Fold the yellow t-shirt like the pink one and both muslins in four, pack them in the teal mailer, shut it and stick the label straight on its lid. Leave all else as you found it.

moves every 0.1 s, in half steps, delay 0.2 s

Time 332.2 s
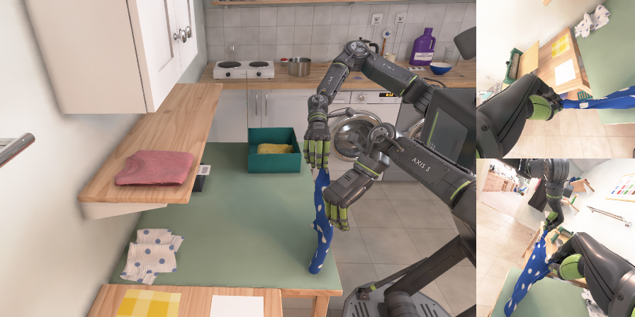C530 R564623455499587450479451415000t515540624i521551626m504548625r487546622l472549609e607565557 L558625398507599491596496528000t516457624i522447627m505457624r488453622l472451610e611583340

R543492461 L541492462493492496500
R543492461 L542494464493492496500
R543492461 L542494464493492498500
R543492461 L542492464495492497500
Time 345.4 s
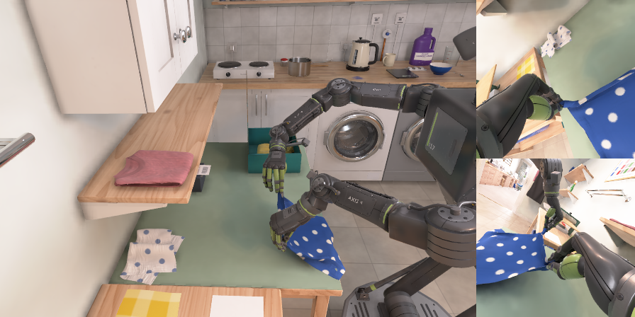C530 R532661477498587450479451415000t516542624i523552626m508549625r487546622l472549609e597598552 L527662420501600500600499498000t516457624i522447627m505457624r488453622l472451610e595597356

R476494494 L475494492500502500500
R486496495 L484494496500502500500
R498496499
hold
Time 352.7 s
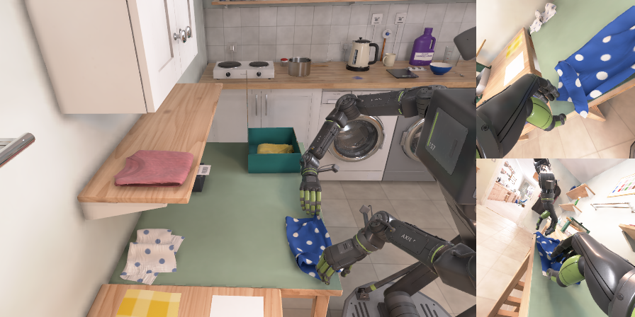C530 R568686477498578438486438422022t515528624i521565625m504565625r487565622l473567610e613620566 L565686411500600500600500496038t515480624i521427626m504427626r488426622l472425609e611609341

R502480516511500501500 L499478490500508500500
R502482516512500499500 L499480490500508500500
R502482516512500499500 L499480488500506500500
R502482516512500499500e495462505 L499480490500506500500e509482489
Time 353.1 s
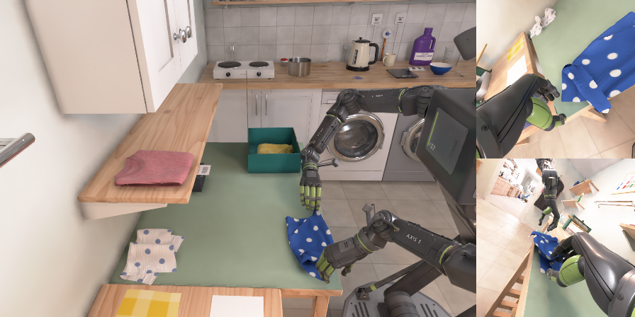C530 R568683481498583444486444418022t515528624i521565625m504565625r487565622l473567610e614615569 L565682409500600500600500491038t515480624i521427626m504427626r488426622l472425609e614607338

R503488510e494474502 L500486494e503484495
L502494499500502500500
hold
hold
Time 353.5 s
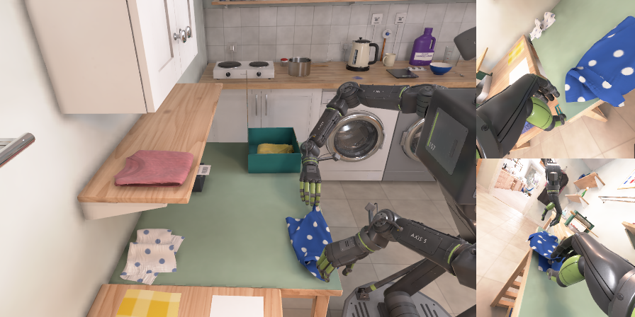C530 R568681484498586449486450415022t515528624i521565625m504565625r487565622l473567610e614608571 L564679407500600500599500488038t515480624i521427626m504427626r488426622l472425609e616604336

hold
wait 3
R501498498
hold
hold
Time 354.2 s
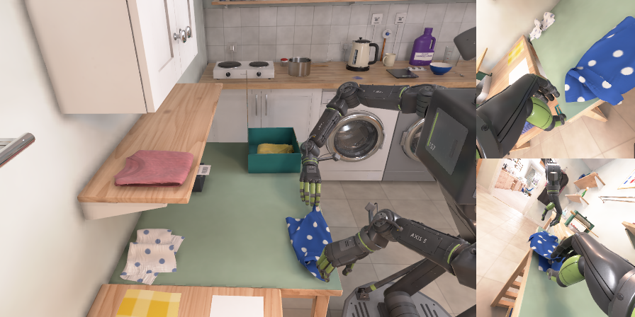C530 R568681484498586449486450415022t515528624i521565625m504565625r487565622l473567610e614608571 L564679407500600500599500488038t515480624i521427626m504427626r488426622l472425609e616604336

hold
Rt500504500i500496500m500496500r500495500l500494500 L500494506498512499500
L500490515493524498500
Rt500504500i500495500m500496500r500494500l500494499 L501488518491530498500
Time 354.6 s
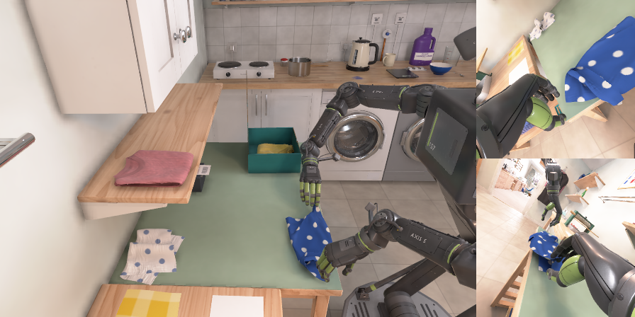C530 R568681484498586449486450415021t515529624i521565625m504565625r487565622l473567610e614608571 L564679407500600500599500487038t515480624i521427626m504427626r488426622l472425609e616604336

Rt500503500i500495500m500496500r500494500l500494499 L503488518491530498500
Rt500503500i500495500m500496500r500494500l500495500 L503488518493528498500
Rt500503500i500495500m500496500r500494500l500496500 L500488516493528498500
Rt500503500i500495500m500496500r500494500l500495500 L503490518493530498500
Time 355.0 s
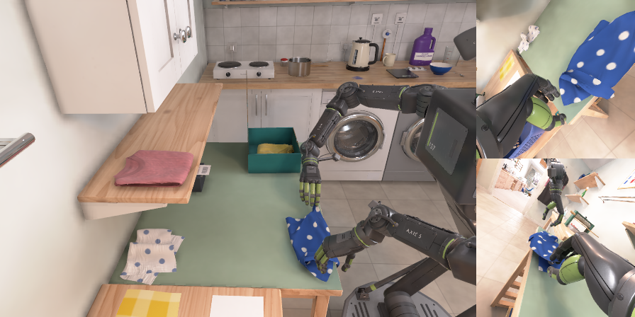C530 R568681484498586449486450415011t515533624i521558625m504559625r487557622l472558609e614608571 L564677411501600494594497466038t515480624i521427626m504427626r488426622l472425609e614601338

Rt500504500i500495500m500496500r500494500l500495500 L503490518491530498500
Rt500504500i500494499m500495500r500494500l500495500 L503490518491528498500
Rt500504500i500494499m500495500l500496500 L501488518493528498500e479478516
Rt500504500i500495499m500495500 L503490518493528496500
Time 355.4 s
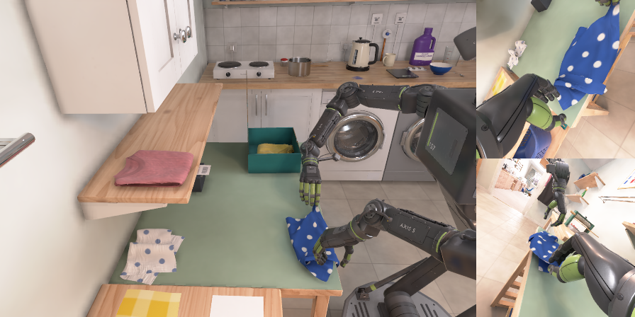C530 R568681484498586449486450415001t515537624i521553626m504554625r487550622l472552609e614608571 L564675414500599487584493446038t515480624i521427626m504427626r488426622l472425609e611599339

Rt500505500m500495500 L503494518490528494500
Rt500506500 L503498518490526492500
Ri500497499m500499499 L501500518490526492500
Rt502518493i499489496m501495497 L501500520488526493500
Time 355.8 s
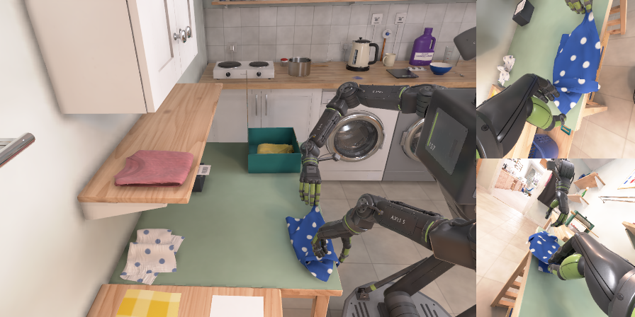C530 R568681484498586449486450415000t515538625i521550626m504549626r487547622l472549609e614608571 L564674418501598480570486430038t515480624i521427626m504427626r488426622l472425609e606594343

Rt504532485i497482492m501490495 L501500520487526491500
Rt505540476i496477488m501487493 L503500520489526491500
Rt505538477 L503500520489526491500
Rt505537478m501494496 L503502520487526491500
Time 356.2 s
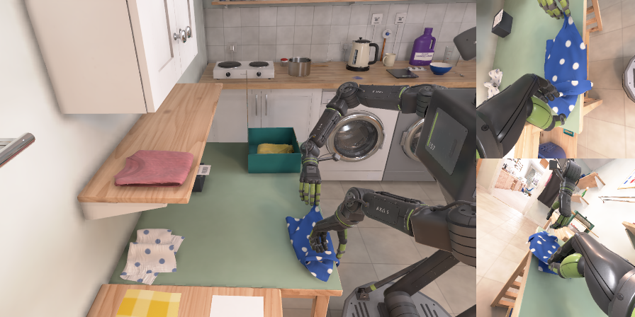C530 R568681484498586449486450415000t515543625i523549625m504545624r487547622l472549609e614608571 L564675422502596471554475420038t515480624i521427626m504427626r488426622l472425609e600591350

Rt506535479 L501502520487526491500e470486543
Rt506535479 L503502520489526491500
L503500520490526492500
L503500518490526492500
